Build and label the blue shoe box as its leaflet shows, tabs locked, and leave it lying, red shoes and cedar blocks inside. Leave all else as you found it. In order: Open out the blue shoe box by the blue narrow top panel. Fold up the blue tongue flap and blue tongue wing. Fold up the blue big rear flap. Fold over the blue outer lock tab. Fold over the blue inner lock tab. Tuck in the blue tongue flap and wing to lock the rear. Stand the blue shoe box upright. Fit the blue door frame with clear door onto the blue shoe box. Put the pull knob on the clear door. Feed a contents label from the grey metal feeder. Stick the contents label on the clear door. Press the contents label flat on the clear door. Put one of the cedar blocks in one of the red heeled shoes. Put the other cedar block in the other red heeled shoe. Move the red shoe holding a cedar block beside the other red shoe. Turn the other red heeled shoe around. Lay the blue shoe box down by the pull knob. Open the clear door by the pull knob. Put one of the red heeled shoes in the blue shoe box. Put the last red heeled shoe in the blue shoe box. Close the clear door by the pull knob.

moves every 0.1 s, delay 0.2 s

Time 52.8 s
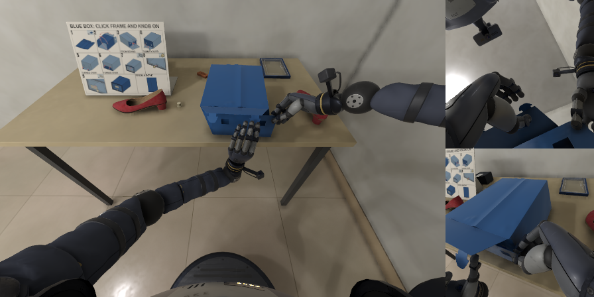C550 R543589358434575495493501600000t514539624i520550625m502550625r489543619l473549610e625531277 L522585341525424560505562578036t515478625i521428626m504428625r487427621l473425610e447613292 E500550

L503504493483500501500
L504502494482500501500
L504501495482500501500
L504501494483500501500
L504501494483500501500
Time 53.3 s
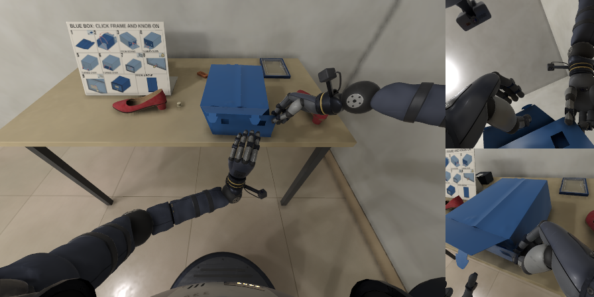C550 R543589358433574495493501600000t514539624i520550625m502550625r489543619l473549610e625531277 L524590337526445580503583556036t515478625i521428626m504428625r487427621l473425610e439622281 E500550

L503501496488500501500
hold
hold
L499496500492501500500
L498491500484501501500
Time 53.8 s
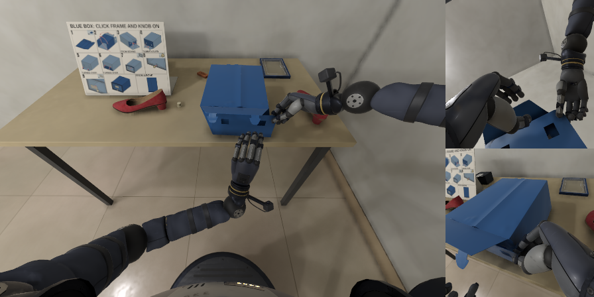C550 R543589358433574495493501600000t514539624i520550625m502550625r489543619l473549610e625531277 L525591335526467591502594534036t515478625i521428626m504428625r487427621l473425610e437626274 E500550

L497489499482500501500
L497490501483500501500
L499494508486501501500
L500499514490501501500
L501503516
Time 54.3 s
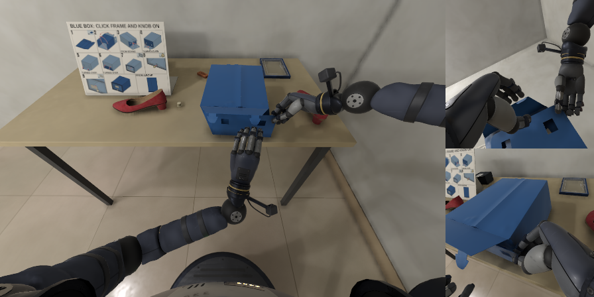C550 R543589358433574495493501600000t514539624i520550625m502550625r489543619l473549610e625531277 L524588336527491596501600509036t515478625i521428626m504428625r487427621l473425610e435629266 E500550

L501505515
L500504509
L499500501
L497496489e499504489
L492493480e495505483
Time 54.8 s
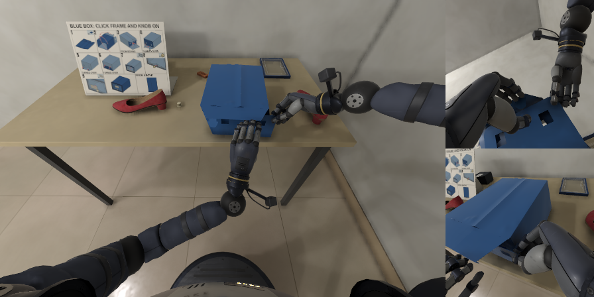C550 R543589358433574495493501600000t514539624i520550625m502550625r489543619l473549610e625531277 L525589343528500596500600501036t515478625i521428626m504428625r487427621l473425610e437629267 E500550

L477494485e479502486
L462497495e465497491
L455499500e458494492
L454499501e457491492
L455499502e458488492
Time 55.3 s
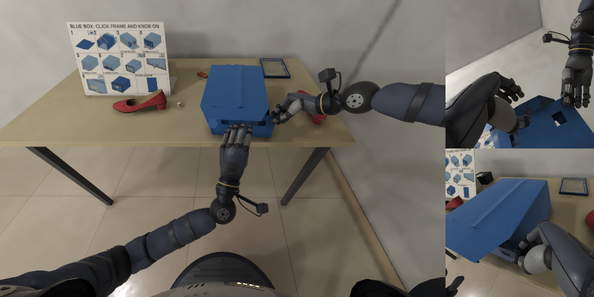C550 R543589358433574495493501600000t514539624i520550625m502550625r489543619l473549610e625531277 L515587337528500596500600500036t515478625i521428626m504428625r487427621l473425610e428630261 E500550

L459499504e462486494
L474502511
L490505517
L499506517
L501505513
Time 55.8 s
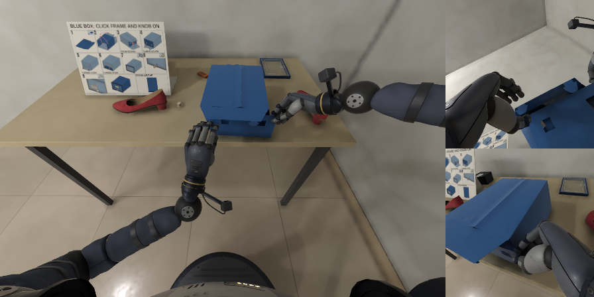C550 R543589358433574495493501600000t514539624i520550625m502550625r489543619l473549610e625531277 L494587340529500596500600501036t515478625i521428626m504428625r487427621l473425610e408624258 E500550

L501503507
L500500500
L502495488
L506490479499501500500
L522485485500503500500
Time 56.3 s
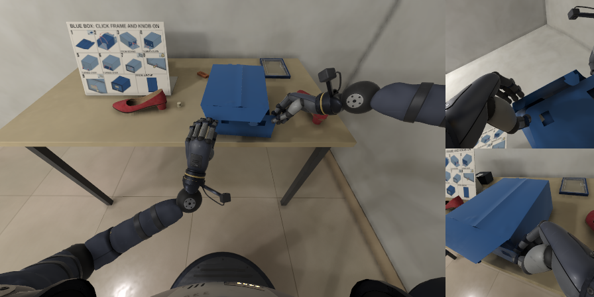C550 R543589358433574495493501600000t514539624i520550625m502550625r489543619l473549610e625531277 L493589345528499596500600501036t515478625i521428626m504428625r487427621l473425610e409623261 E500550

L537483496500505500500
L545483502500506500500
L542484503500506500500
L525489501500504500500
L508496499500502500500
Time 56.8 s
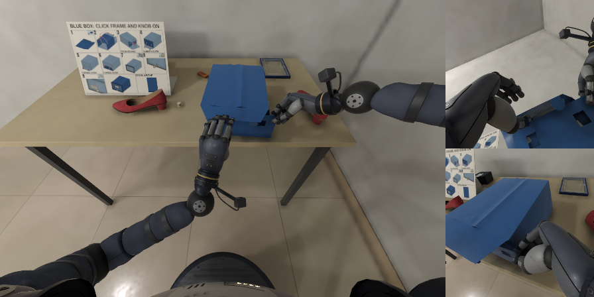C550 R543589358433574495493501600000t514539624i520550625m502550625r489543619l473549610e625531277 L508581340534500594500600500036t515478625i521428626m504428625r487427621l473425610e419627263 E500550

hold
hold
L482515499500498500500
L464529498500496500500
L457534497500495500500
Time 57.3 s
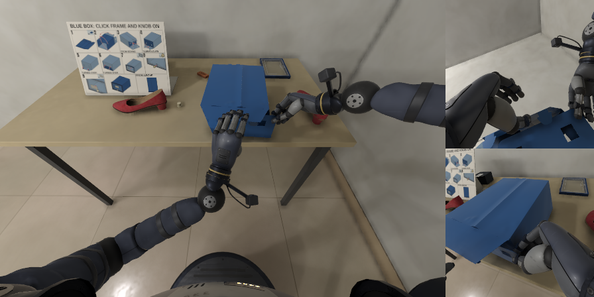C550 R543589358433574495493501600000t514539624i520550625m502550625r489543619l473549610e625531277 L514579340538500593500600500036t515478625i521428626m504428625r487427621l473425610e425627266 E500550

L460532499500495500500
L472524507500496500500
L484514515
L493506518
L499501517
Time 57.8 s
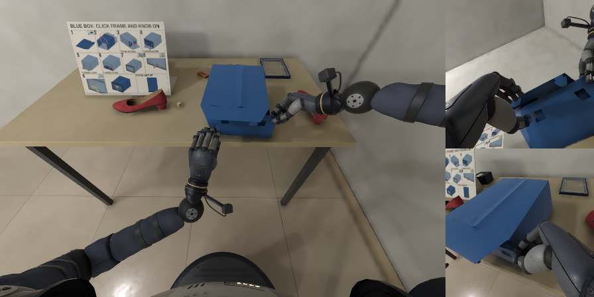C550 R543589358433574495493501600000t514539624i520550625m502550625r489543619l473549610e625531277 L495594340531500595500600500036t515478625i521428626m504428625r487427621l473425610e408624258 E500550

L501499510
L501499501
L502498487
L507496477500501500500
L521487482500503500500
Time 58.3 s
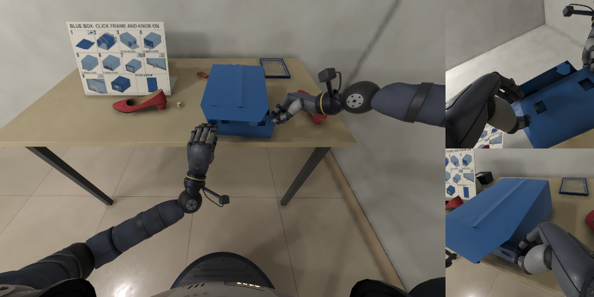C550 R543589358433574495493501600000t514539624i520550625m502550625r489543619l473549610e625531277 L493596346530500595500600500036t515478625i521428626m504428625r487427621l473425610e408623261 E500550

L536478492500505500500
L543474497500506500500
L541475498500506500500
L525485498500504500500
L508495499
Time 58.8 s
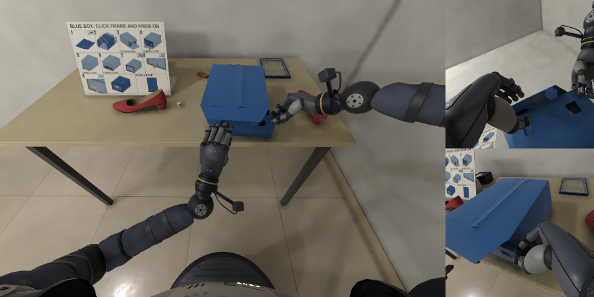C550 R543589358433574495493501600000t514539624i520550625m502550625r489543619l473549610e625531277 L507587339536500593500600500036t515478625i521428626m504428625r487427621l473425610e417626262 E500550

hold
hold
L499500507t500495500i500505500m500504500r500504500l500503500
L498499514t500494500r500505500l500504500
L498498517i500505500m500505500
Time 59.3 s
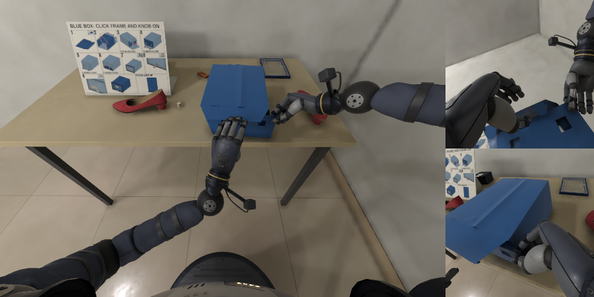C550 R543589358433574495493501600000t514539624i520550625m502550625r489543619l473549610e625531277 L514584339539500592500600500036t515478625i521428626m504428625r487427621l473425610e423627264 E500550

L498498516t500497499m500501500r500503500l500503500
L498498515t500491498i500505499m500502500
L498498515t499500500i500500499
L499499509i500499500
hold
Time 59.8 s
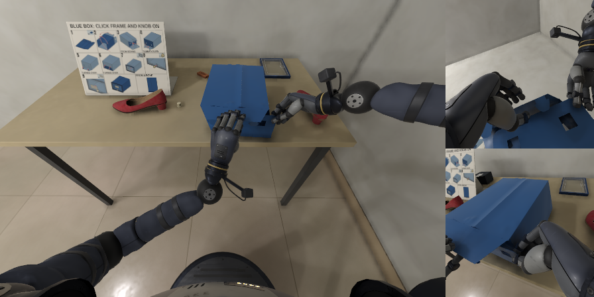C550 R543589358433574495493501600000t514539624i520550625m502550625r489543619l473549610e625531277 L513583347539500592500600500022t516470624i521435625m504433625r487433621l473430610e423625269 E500550

L500500500
Lt500501500
Lt500496500i500504500m500504500r500504500l500504500
Lt500495500i500505500l500505500
Li500505500m500505500r500505500l500506500
Lt500496500i500505500m500505500r500505500l500506500
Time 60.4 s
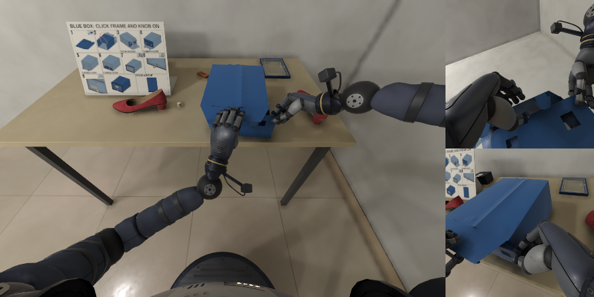C550 R543589358433574495493501600000t514539624i520550625m502550625r489543619l473549610e625531277 L513583350539500592500600500022t515472624i521435625m504435625r487434621l473432610e423625271 E500550

Lt500496500i500505500m500505500r500505500l500506500
Lt500496500i500505500m500505500r500505500l500506500
Lt500496500i500505500m500505500r500505500l500506500
Lt500496500i500506500m500505500r500505500l500506500
Lt500496500i500505500m500505500r500505500
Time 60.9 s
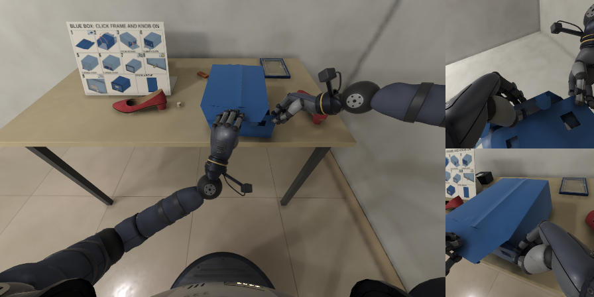C550 R543589358433574495493501600000t514539624i520550625m502550625r489543619l473549610e625531277 L513583350539500592500600500007t515465624i521443626m504443625r487442621l473441610e423625271 E500550

Lt500495500m500504500
Lt501492497i500504498m500501499r500506500l500504499
Lt502479491i499510495m500504497r501503499
Lt504468483i498516492m501508495r501506498
Lt505466482i498517492r501507497
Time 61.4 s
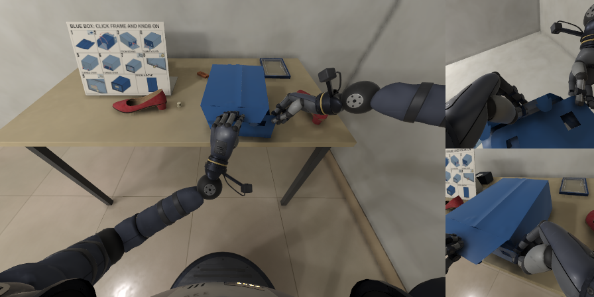C550 R543589358433574495493501600000t514539624i520550625m502550625r489543619l473549610e625531277 L513583350539500592500600500000t515462625i521448626m504447626r487448622l472448609e423625271 E500550

Li496517492m501509496r501506497
Lm500508496r501506497
Lr502507497l501502500
Rt503533482m503488493 L500500500r502506497
hold
L500501500501500499500
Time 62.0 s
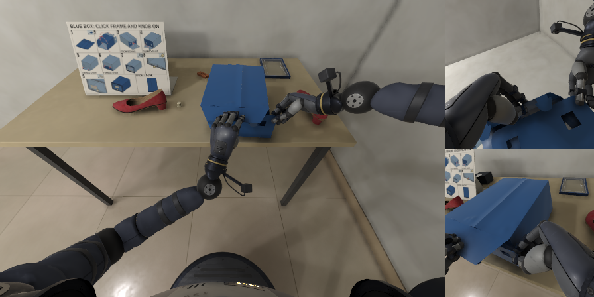C550 R543589358433574495493501600000t514539624i520550625m502550625r489543619l473549610e625531277 L513582350539500592499600500000t516460624i523450625m504448625r487449622l473450609e423625271 E500550

L500504500506500499500
L500507501512500498500
L500509502515500498500
L501510502515500498500
L501509502515501498500
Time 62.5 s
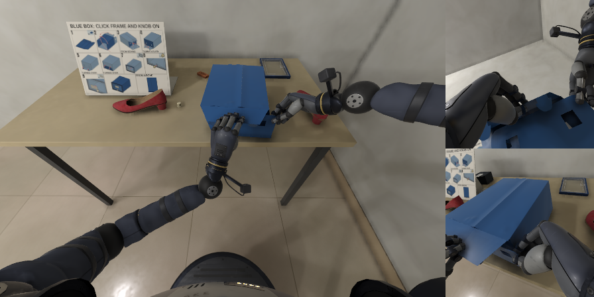C550 R543589358433574495493501600000t514539624i520550625m502550625r489543619l473549610e625531277 L513584350539488591501599513000t516460624i523449625m504448625r488449622l473450610e422623273 E500550

L500509502515501498500
L500509503514500498500l501503499
L501509504514500499500
L501509504514500499500
L500508504515500498500
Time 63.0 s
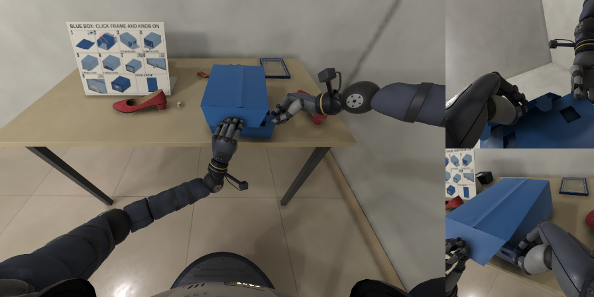C550 R543589358433574495493501600000t514539624i520550625m502550625r489543619l473549610e625531277 L513588351538461584503591541000t516460624i523450625m504448625r488449622l473450610e425619282 E500550

L501508504515501498500e520490517
L501508505514501498500e521487520
L500508506514500498500
L500508506513500498500
L500505503508501499500
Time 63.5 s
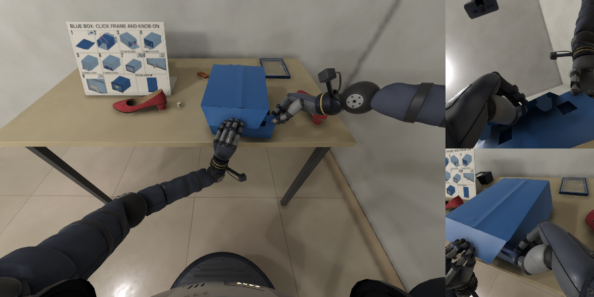C550 R543589358433574495493501600000t514539624i520550625m502549625r489543619l473549610e625531277 L513591353537437569505575566000t516460624i523450625m504448625r488449622l473450610e435614291 E500550

hold
hold
R509497499t502526489i499486494m503490495e508512492
R520495498499500500500t500509497i500495498m501497498e514520485
R527493500496504502500t499499500i499500500m499501500r500501500l500501500e513517483 Li496518491l502503499
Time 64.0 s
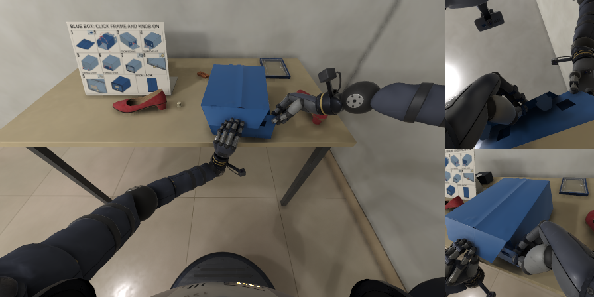C550 R543589358433574495493501600000t514539624i520550625m502550625r489543619l473549610e625531277 L514592354537430561506567574000t516460624i523449625m504448625r488449622l473450610e443611295 E500550

R530492503492509505500t497499499i496502499m499503500r500502500l500503500e510513485 L496503501499499499500
R523492505489511506500t499495500i499505500m499508501r500507501l500505500e506506490
R515495506488512506500t500488500i499515500m500514500r499522503l499517501
R511496508488512506500t501481501i500520501m500518500r499525503l499521500
R509497510488512506500t501476500i500526500m501526500r499530501l499522500
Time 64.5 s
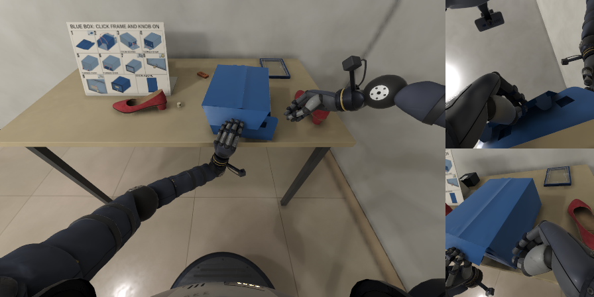C550 R555585359427569495506514599003t514535624i521553625m502554625r489548620l473553610e630538270 L514592354537430561506567574000t516460624i522449625m504448625r488449622l474451609e443611295 E500550

R506498513488512506500t501474500i500527500m501527501r500527500l498525499
R503499517488512506500t500482500i500520500m501521501r500520500l499522498
R501500519488512506500m501512500r500512499l502514497
R500500520488512506500l502505498 Lm500507496r500506497l500502499
R500500520489512506500
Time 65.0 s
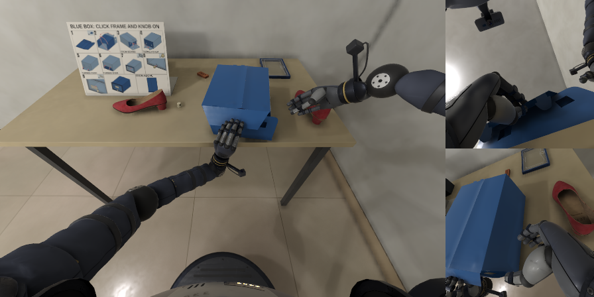C550 R558584366419558498525538589072t515503624i521590626m503590626r488589622l470591609e628536273 L514592354537430561506567574000t516460624i522449625m504448625r488449622l474451609e443611295 E500550

R500500520489512506500r500501500
R500500520489512506500 Lr501507496
R500500520489512506500
R500501520488512506500
R499501520488512506500
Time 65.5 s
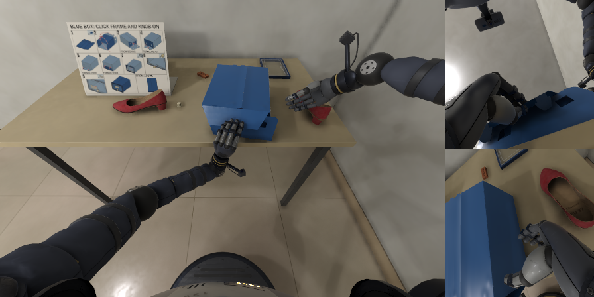C550 R558583378413548506538560571076t515501624i521592626m504593625r487593622l472592608e622533282 L514592354537430561506567574000t515460624i522449625m503448625r487449622l473452609e443611295 E500550

R496500522489512506500
R493501523489512506500
R489502526488512507500
R484502528488512506500
R477504527490510505500e472510525
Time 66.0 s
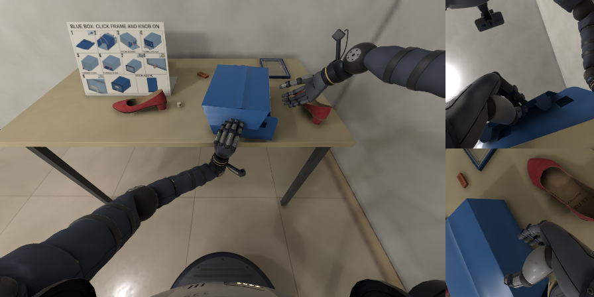C550 R556583390410540516543578546076t515501624i521592626m504593625r487593622l472592608e613532293 L514592354537430561506567574000t515460624i522449625m503448625r487449621l473452609e443611295 E500550

R474505523492509504500
R483505513495505503500
R494501504499502501500
hold
hold
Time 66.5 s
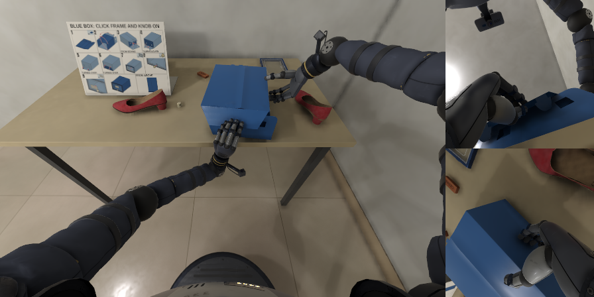C550 R547585401410536524542587527076t515501624i521592626m504592625r487593622l472592608e600536305 L514592354537430561506567574000t515460624i522449625m503448625r487449621l472451609e443611295 E500550

hold
R502505497500502500500m500499500 L499501501499503499500
R503511494500504500500 L499501501500505499500
R502513496500503501500
R500512499
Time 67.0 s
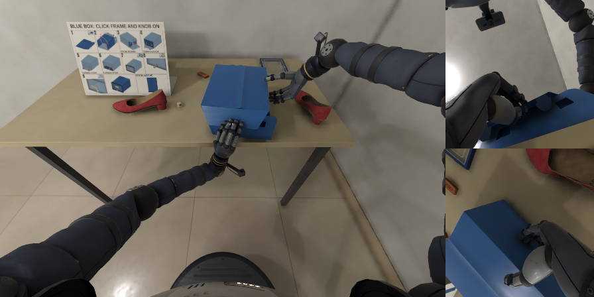C550 R547587400410536526543587526076t515501624i521592626m504592625r487593622l472592608e601536304 L513592354538430560508567574000t515460624i522449625m503448625r486449621l472451609e443611295 E500550

R501513500 L501500501
R502513500500499501500m500501501 L502500500
R503511500500498504500m500502501 L506499500
R505510499500498506500t498506501 L510499500
R505509499501497507500t497509501 L512499500
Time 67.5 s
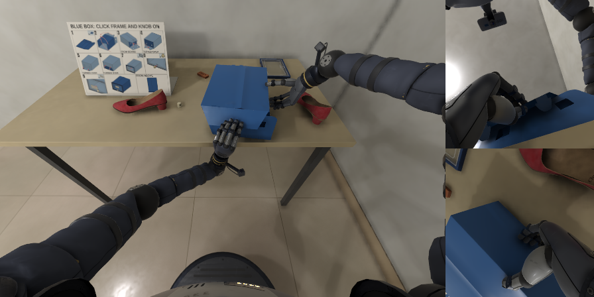C550 R549592400410534528541587526081t517495624i521592626m504590625r487593622l472592608e603539304 L514592354539429559509567574000t515460624i522450625m503449625r486449621l472451609e444610296 E500550

R505508499501496506500t497508501m499500501r500498500l500499500 L512499500
R505507499501496506500t497514502i500497500m500497500r500493500l500496501 L512499500
R504507499501497506500t497521502i500493501m500495500 L511499500
R503507499501497505500t497528502i500490501m500493500 L510500500
R503507499501497504500t497526501i500493500m500494500 L509500501
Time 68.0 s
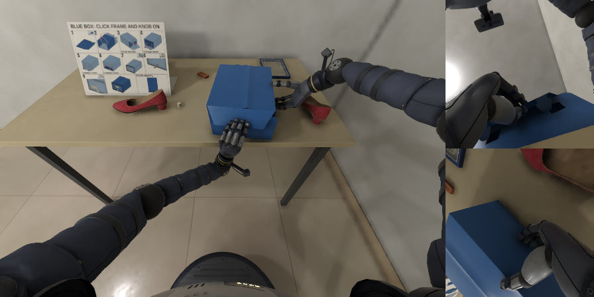C550 R552592400406522524529591530082t519493624i521590626m504591625r487588622l473587610e606545302 L519592353539429559509567574000t515461624i522450625m503449625r486449621l472451610e448610296 E500550

R502508500500498503500t497522501i500498500m500496500 L508501502499502500500e509495504
R500509500500498502500t496516501i500502500m500499500e500511500 L507502503e508495505
R499509500t496512501i500504500m500501500 L505502504e508497504
R499509500t495509501i500505499 L504502504499501499500i498516492m501506497r503508496e507497503
Rt495508501i500505499m500502500 Le505497502
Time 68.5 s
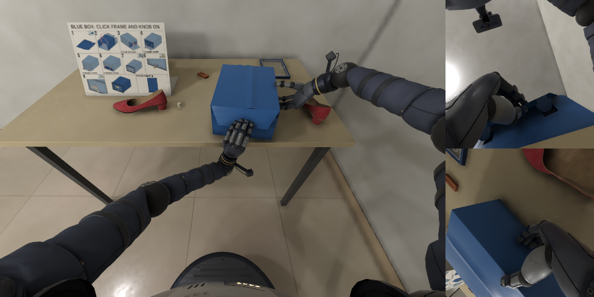C550 R554592399403515521521592533073t520496624i521584626m504586625r487586622l473585610e608550302 L522592354539429559509566574000t515461624i522450625m503448625r486449621l472451610e452608298 E500550

Rt495508501i500504500m500502500
Rt495508501 Li500515493r501507496
Rt495507501i500502500m500502500
Rt495511502i500499500m500500501 L502501501i501513494r500506497
R499506500500499500500t495516502i500496500m500499500 Li503512495
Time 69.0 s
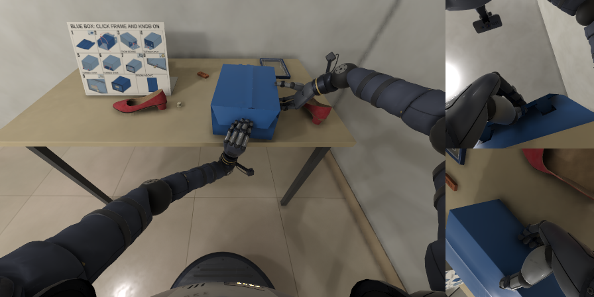C550 R554592399403515521521592533081t521493624i521590626m504588625r487586622l473585610e608551301 L522592354539429558509566575000t514461624i517450625m504448625r488448621l472451610e453607298 E500550

Rt495521502i500494500m500497500 L503501501500502500500
Rt495522502i500495500 Li501514494
Rt495520501i500498500 Li499515493
Rt495515501i500502500m500499500
Rt495511501i500503500m500500501 Li500514494l502504498
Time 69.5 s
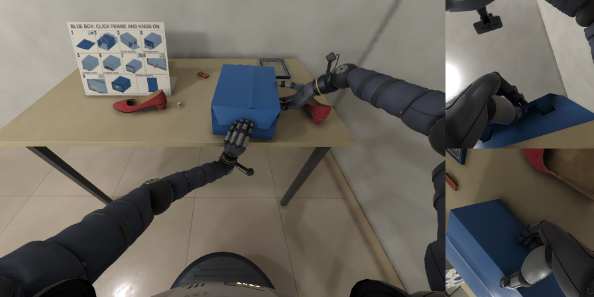C550 R554592399403514521520592533076t521495624i521585626m504588625r487586622l473585610e608551302 L522592354539428557509565575000t514461624i520450625m504448625r487448621l472450610e454607299 E500550

Rt495509501i500504500m500501500 Li503512495
Rt495508501i500504500 Lt506470485i503511496m501505498
Rt495507501 Lt505472487i503510496l503503499
L502500501498501499500t504474489m501504499r501505498
Rt495511502i500499500 L502501502497501499500t504475489m500503499
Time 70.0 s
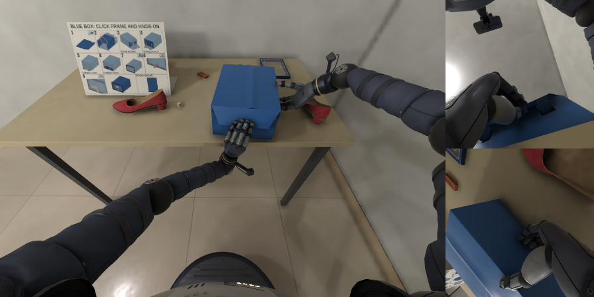C550 R554592399403514521520592533080t521494624i521590626m504588625r487586622l473585610e608551301 L523592354539428557509565575000t514461624i521450625m504448625r487448621l472451609e454607298 E500550

Rt495516502i500496500m500499500 L502502504497501500500t504476489i499509496
Rt495519502i500495500m500498500 L502502505497501500500t503476490m500502499
Rt495519502 L503502505496501500500t503477490i498508497
Rt495516501i500499500 L503502505
Rt495512501i500502500m500499500 L502502505497501500500i499507497
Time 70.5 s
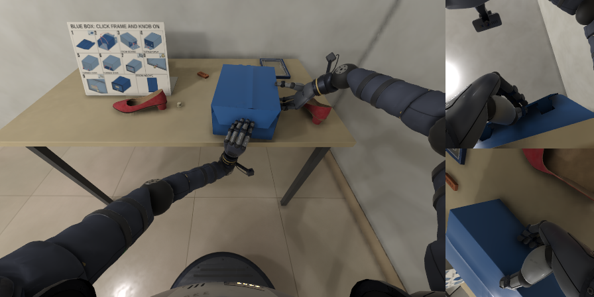C550 R554592399403514521520592533078t521495624i521586626m504588625r487586622l473585610e608551302 L523593355539429559509567574000t514462625i522450625m504448625r487448621l472451609e455607298 E500550

Rt494509501i500503500m500500501 Lt504477491i500507497
Rt494508501i500504500m500501501 Lr501506497
Rt494507501
Rt494507501i500502500
Rt494508501 L502502504495501500500t502486495i499504498m500502499r501503499l502502499
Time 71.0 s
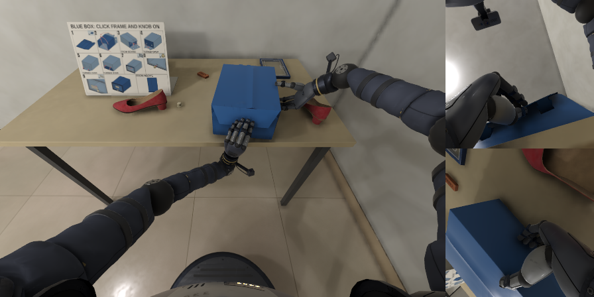C550 R554592399403514521520592533079t521495624i521589626m505588625r487586622l473586610e608551302 L523593355539430560509568573000t514462625i521450625m504447625r487447621l472450610e455607298 E500550

Rt494511502i500499500m500501500 L502503504489500500500t500498500i500501500m500501500r500501500l500501500
Rt494515502i500497500m499500500 L502504503483499501500t500501500i500499500m500499500r500499500l500499500
Rt494517502i500496500m499499500 L502503503480499501500t501502500i500498500m500498500r500498500l501498500
R497507499t493518501i500496500m500497500 L502502502479498500500t502503499i500497499m500498499r500498499l500497500
R497509499t493517501m500497500 L502501502479497500500t502505500i500492500m500496499r500495499l501494499
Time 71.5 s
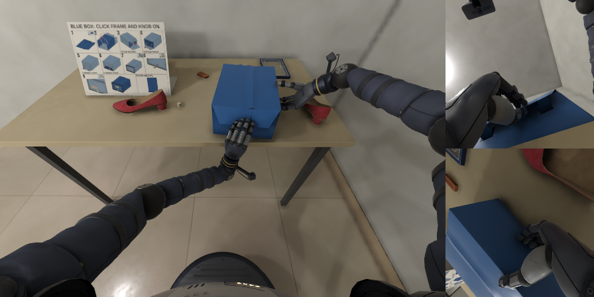C550 R554592399403514521520592533078t523495624i521588626m504589625r487586622l473586610e608551302 L523594356538440571508578562004t512464625i521447626m504444626r487443622l470448610e449610296 E500550

R497511499t493514501i501500500m500498500 L502499501480496501500t502507499i500490499m500495498r501494499l501487499
R497513499t492511501i500502500m500499500 L501498501480496501500t502506500i500492500r501496499l501489500
R497514499t492510501i500504500 L500497500480496501500t501502500i500497500m500498499l501493500
R497514499t491510502m500502501 L500497499481496501500t500499500r500501500
R497514499t491510502i500503500 L500497500482496502500
